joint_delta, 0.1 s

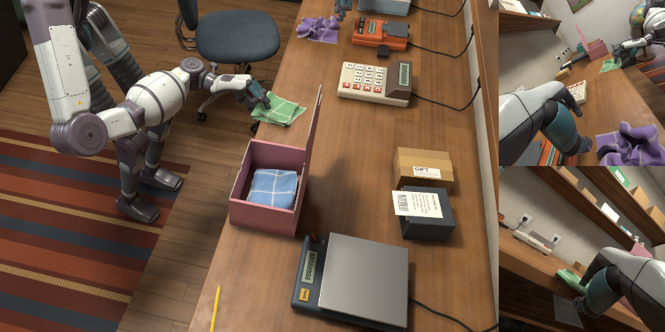R joints 47 32 -83 113 -56 -79 94, 565 18 754, 72 2 -70, 70 -1 72, 12, tips 21 34 153, 23 79 155, 9 55 93. L joints 107 74 -109 82 143 -50 -81, 662 499 866, 1 -16 -99, -48 87 -14, 30, tips 21 -23 153, 22 -93 154, 9 -54 93. Torso joints 476. Base. Camera 1005 -1024 1743, -28 60 -75, 91 42 0

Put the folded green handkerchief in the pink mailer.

R500502503509503498492493t500505500i501493500m500500500 L500500500500500500500499t500500500i499501500m500500500 B500500500
